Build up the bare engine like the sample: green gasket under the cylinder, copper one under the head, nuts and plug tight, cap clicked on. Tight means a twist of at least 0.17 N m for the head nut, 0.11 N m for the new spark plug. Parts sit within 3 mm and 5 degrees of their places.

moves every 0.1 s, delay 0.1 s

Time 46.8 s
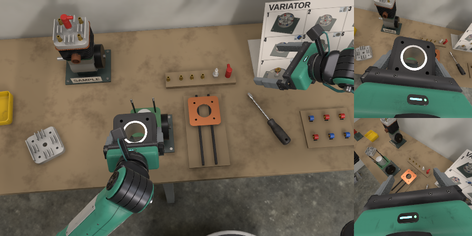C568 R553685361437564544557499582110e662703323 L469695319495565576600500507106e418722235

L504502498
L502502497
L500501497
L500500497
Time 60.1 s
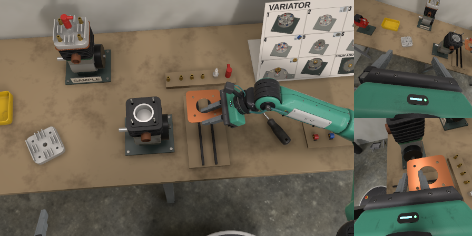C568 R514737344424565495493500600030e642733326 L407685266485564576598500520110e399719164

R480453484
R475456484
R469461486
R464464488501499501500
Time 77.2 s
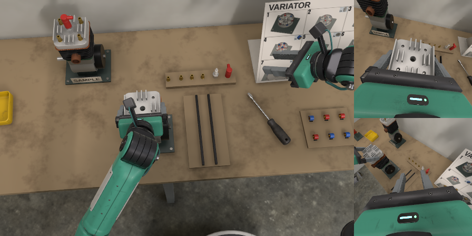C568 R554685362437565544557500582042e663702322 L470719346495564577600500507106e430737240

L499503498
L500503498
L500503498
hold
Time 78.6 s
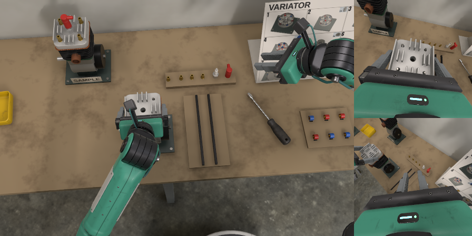C568 R547690366442571539556501583026e654706328 L470722346495564577600499507110e430738239

R464532514493498488500 L500485487
R466534514493498488500 L501476481
R467534514493498488500 L500473478
R466535515493499488500 L494470475500499501500
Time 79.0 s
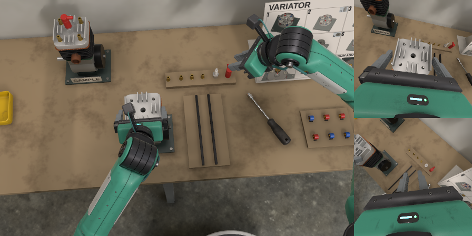C568 R532704373454584529553500585026e634710338 L470715340495564577600499507110e429736239

R466534515493499488500 L486471472
R466535514493498488500 L477473467500498500500
R467534514493498488500 L470477464
R467535514494498488500 L467479461500498500500
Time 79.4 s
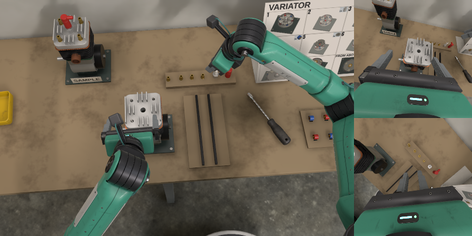C568 R518719380469593518551501586026e615712343 L463704329493564577600500509110e423731236

R467535514494498488500 L466481460500498500500e480497472
R468536514494498488500 L466483460500497500500
R469535514494499488500 L466484460
R469536514494499489500 L466484460500498500500
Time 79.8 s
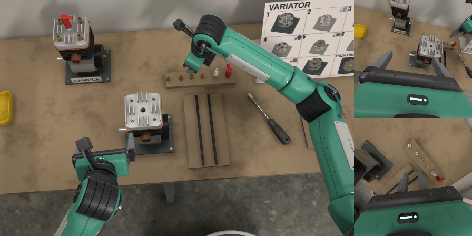C568 R506733385484598509549500587026e595711345 L451698315491564577599500512110e414729224

R469536514495499490500 L466485459500498500500
R472536513497499493500 L467485460499497500500e477485456
R475534511499499496500 L467486460e478483452
R482528509500500498500 L466486459500498500500
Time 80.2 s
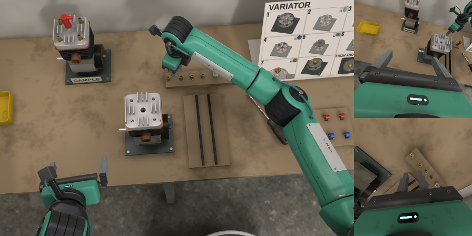C568 R492750392499600500547500588026e572709342 L434691297488564576599500515110e405725208

R488520506 L466487459500498500500
R495513504 L467488460500497500500
R499510502 L467489460
R501507500 L468493461
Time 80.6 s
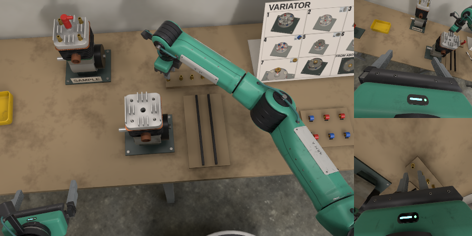C568 R487758395501600500547500588026e562709338 L420686280486564576598500518110e399721188

R501504499 L471496465499499501500e500500459
R501502499 L478499473e502502469
R502501500 L485501481e503503478
R502501500 L493501490
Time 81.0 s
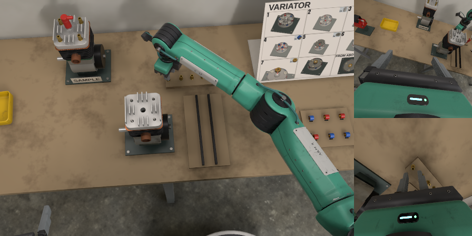C568 R487760394500600500547500588026e562710338 L408685267485564575598500519110e399721171

hold
hold
hold
hold
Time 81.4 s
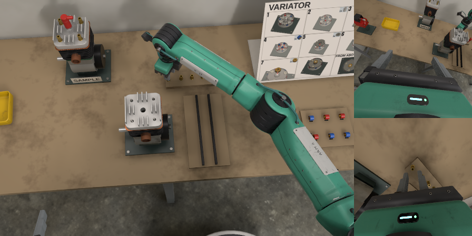C568 R487760395500600500547500588026e562710338 L407685265485564575598500519110e399721167

hold
hold
R502499499 L502499500
R503499499
L503499500
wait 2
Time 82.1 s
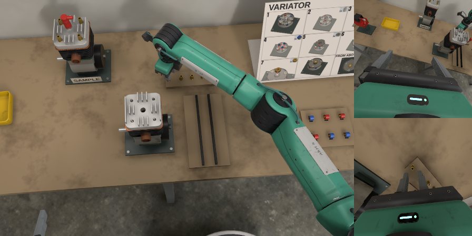C568 R488760395500600500547500588026e562711338 L407685266485564575598500519110e399721167

hold
R499504501
R497509502
R497511501 L501499500
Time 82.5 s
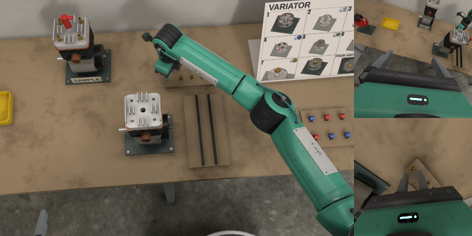C568 R487762395500600500547500588026e562711338 L407685266485564575598500519110e399721167

R498511501500501501500
R500509500
R501507500
R501504500
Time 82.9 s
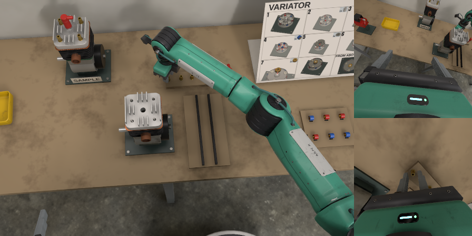C568 R486766396500600500548500588026e559712337 L407685266485564575598500519110e399721168

R501502499
hold
R502499499500500500474
hold
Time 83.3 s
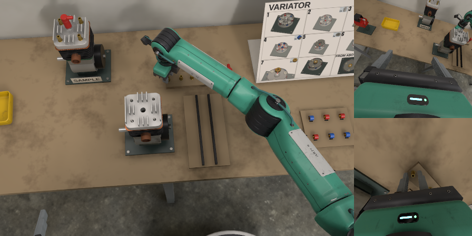C568 R486767396500600500548500588026e559712336 L407685266485564575598500519110e399721168

hold
hold
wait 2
R502489498500497500500
R502477497500492500500
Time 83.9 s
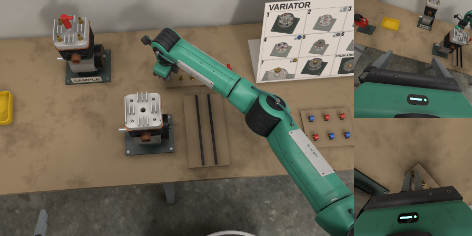C568 R486767396500600500548500588009e558712336 L407685266485564575598500519110e399721168

R502466493500476500500
R502463488500460500500
R502461485500449501500
R502459484499446501500e505487505
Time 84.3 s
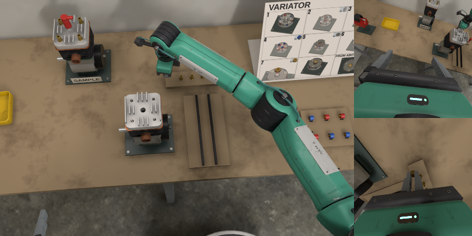C568 R486754392500600500508500600009e562708339 L407685266485564575598500519110e399721168

R501459482499445500500
R500459481500446500500
R499460480500446500500
R500460479500445500500
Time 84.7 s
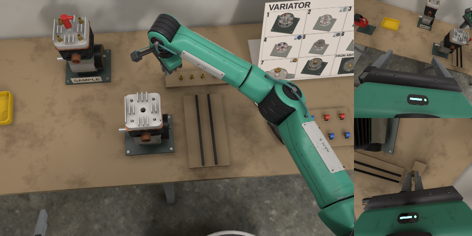C568 R485737385500600500435500576009e566702341 L407685266485564575598500519110e399721168

R499461477500444500500
R498462477500445500500e503468502 Le500500502
R497463475499445500500e502461501
R497463474499445500500e501461499
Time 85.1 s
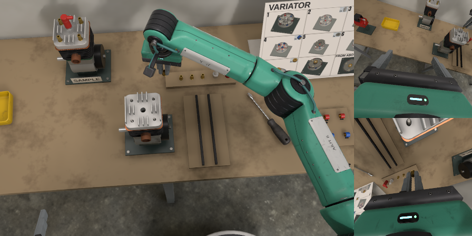C568 R484721376501600501400500507009e568692342 L407685266485564575598500519110e399721168

R496465472499446500500e502464496
R495468471500446500500e500468495
R493470466500448501500e497470495
R491475463500455500500e494479494
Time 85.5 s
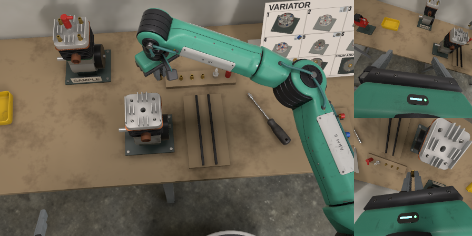C568 R482708364501600501424501434009e570676342 L407685266485564575598500519110e399721168

R492486468500472500500e493489495
R494497475499487500500e493498497
R498505487499496500500e496506500
R500507496e497507501
